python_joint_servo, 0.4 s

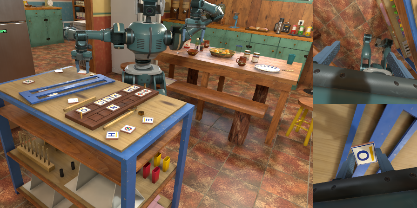R joints 84 95 -76 117 -86 97 40, 328 -445 98, 0 -1 -100, 29 96 0, 49. L joints 153 49 -119 108 -47 100 -128, 349 228 310, 0 0 -100, 0 -100 0, 110. Torso joints 338. Base. Camera 1742 -310 557, -88 21 -43, 20 98 7
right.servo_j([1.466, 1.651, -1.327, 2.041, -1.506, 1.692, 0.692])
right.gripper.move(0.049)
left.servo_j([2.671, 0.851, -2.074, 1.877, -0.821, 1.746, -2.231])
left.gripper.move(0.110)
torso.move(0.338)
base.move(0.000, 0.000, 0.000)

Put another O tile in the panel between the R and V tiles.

right.servo_j([1.446, 1.417, -1.290, 1.976, -1.531, 1.712, 0.224])
right.gripper.move(0.040)
